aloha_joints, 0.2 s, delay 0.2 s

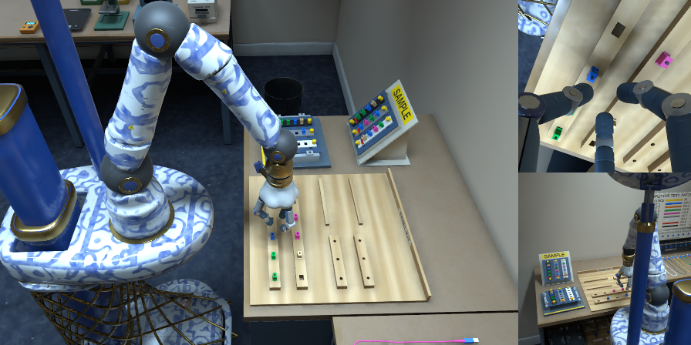R joints -19 16 -21 131 11 34 -12, 398 -1 91, 1 0 -100, 100 2 1, 26, tips 0 -21 146, 18 11 146, -18 10 146. Torso joints 535. Base. Camera 349 -694 962, 0 70 -71, 100 -1 -1
[-0.325, 0.284, -0.365, 2.283, 0.187, 0.589, -0.205, 0.18, 0.000, -0.021, 0.146, 0.018, 0.011, 0.146, -0.018, 0.010, 0.146, 0.535, 0.000, 0.000, 0.000]

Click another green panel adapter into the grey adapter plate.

[-0.173, 0.347, -0.400, 2.320, 0.270, 0.513, -0.456, 0.19, 0.000, -0.021, 0.146, 0.019, 0.011, 0.147, -0.019, 0.011, 0.147, 0.536, 0.000, 0.000, 0.000]
